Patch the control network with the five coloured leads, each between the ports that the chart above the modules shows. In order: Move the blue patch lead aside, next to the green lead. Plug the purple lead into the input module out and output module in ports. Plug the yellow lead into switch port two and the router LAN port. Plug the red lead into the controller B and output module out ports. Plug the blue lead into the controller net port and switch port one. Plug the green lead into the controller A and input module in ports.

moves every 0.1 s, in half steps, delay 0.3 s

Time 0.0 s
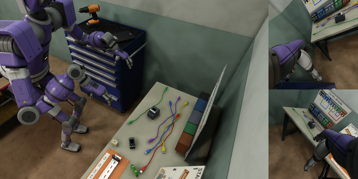C544 R456676415500600500598500482096t515488623i521606624m504606625r487607622e378662378 L483682502500600500402500518096t515512623i521394624m504394625r487393622e404656552

hold
E509499
E530496
E562492
E594488
E622484
E640482
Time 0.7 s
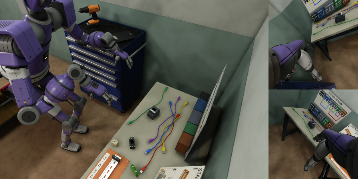C544 R456676415500600500598500482096t515488623i521606624m504606625r487607622e378662378 L483682502500600500402500518096t515512623i521394624m504394625r487393622e404656552

E647481
E640482
E622484
E593488
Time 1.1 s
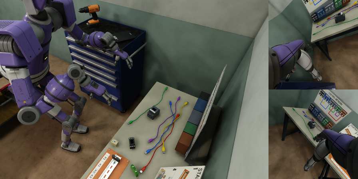C544 R456676415500600500598500482096t515488623i521606624m504606625r487607622e378662378 L483682502500600500402500518096t515512623i521394624m504394625r487393622e404656552

E557492
hold
hold
hold
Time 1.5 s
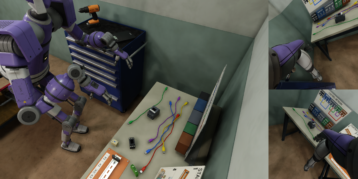C544 R456676415500600500598500482096t515488623i521606624m504606625r487607622e378662378 L483682502500600500402500518096t515512623i521394624m504394625r487393622e404656552

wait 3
E499501
E485507
E458518
E424532
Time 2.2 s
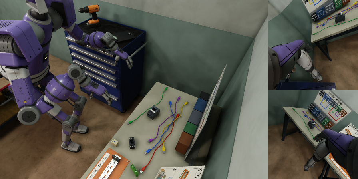C544 R456676415500600500598500482096t515488623i521606624m504606625r487607622e378662378 L483682502500600500402500518096t515512623i521394624m504394625r487393622e404656552

E393545
E373553
E365556
E372553
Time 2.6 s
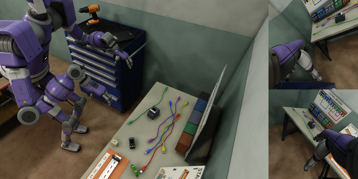C544 R456676415500600500598500482096t515488623i521606624m504606625r487607622e378662378 L483682502500600500402500518096t515512623i521394624m504394625r487393622e404656552

E393545
E426531
hold
hold
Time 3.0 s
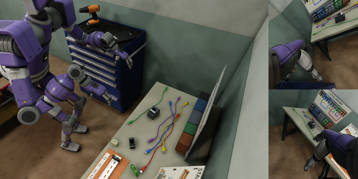C544 R456676415500600500598500482096t515488623i521606624m504606625r487607622e378662378 L483682502500600500402500518096t515512623i521394624m504394625r487393622e404656552

hold
hold
hold
hold
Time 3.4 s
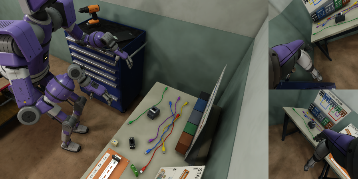C544 R456676415500600500598500482096t515488623i521606624m504606625r487607622e378662378 L483682502500600500402500518096t515512623i521394624m504394625r487393622e404656552

hold
Lm500501500
Li498500500m500515500r500508501
Li496500500m500547485r500538496
Li495500500m501555465r502563471
Lm502541453r502553450
Li498500500m502517465r503527454
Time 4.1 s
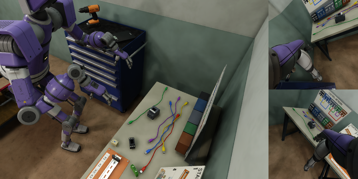C544 R456676415500600500598500482096t515488623i521606624m504606625r487607622e378662378 L483682502500600500402500518096t515512623i520394624m504404625r487399622e404656552

Lr501504473
Lm501501495r500500491
Lr500499496
Rm500499500 Lm500500499
